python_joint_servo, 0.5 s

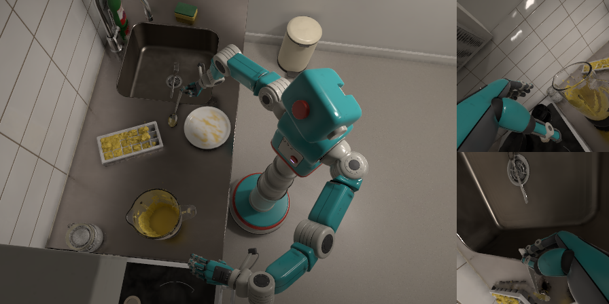R joints 18 82 -109 67 -71 -48 15, 149 -517 25, 90 -44 -3, -6 -4 -100, 0, tips 9 27 82, 16 33 83, 3 35 82, -6 26 38, -14 26 35. L joints 86 24 -41 43 100 -71 -36, 485 87 333, 10 -51 -86, -60 65 -46, 63, tips 10 8 81, 14 -69 82, 3 -70 83, -8 -70 80, -19 -69 68. Torso joints 497. Camera 484 107 1153, -26 -24 -94, -77 63 5
right.servo_j([0.309, 1.423, -1.908, 1.166, -1.232, -0.837, 0.266])
right.gripper.move(0.000)
right.move_thumb(0.009, 0.027, 0.082)
right.move_index(0.016, 0.033, 0.083)
right.move_middle(0.003, 0.035, 0.082)
right.move_ring(-0.006, 0.026, 0.038)
right.move_little(-0.014, 0.026, 0.035)
left.servo_j([1.494, 0.417, -0.722, 0.753, 1.750, -1.236, -0.620])
left.gripper.move(0.063)
left.move_thumb(0.010, 0.008, 0.081)
left.move_index(0.014, -0.069, 0.082)
left.move_middle(0.003, -0.070, 0.083)
left.move_ring(-0.008, -0.070, 0.080)
left.move_little(-0.019, -0.069, 0.068)
torso.move(0.497)

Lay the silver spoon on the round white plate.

right.servo_j([0.453, 1.738, -1.751, 1.551, -1.102, -0.544, -0.317])
right.move_thumb(0.014, 0.052, 0.067)
right.move_index(0.012, 0.020, 0.076)
right.move_middle(0.003, 0.023, 0.074)
right.move_ring(-0.007, 0.026, 0.038)
right.move_little(-0.014, 0.026, 0.034)
